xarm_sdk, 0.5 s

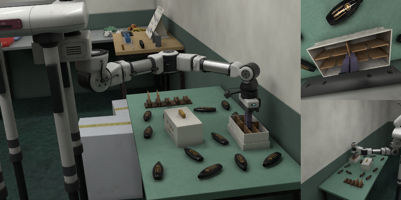R 842 -62 65, 0 0 -100, 2 100 0, 2. Base. Camera 305 -1492 708, 9 94 -33, 99 -12 -6
arm.set_servo_cartesian([841.9, -62.2, 64.6, 179.8, -0.1, 178.6])
arm.set_gripper_position(13)
base.move(0.0, 0.0, 0.0)

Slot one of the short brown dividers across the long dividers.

arm.set_servo_cartesian([841.7, -62.1, 56.4, 179.8, -0.1, 178.6])
arm.set_gripper_position(106)
base.move(-0.1, -0.1, 0.0)
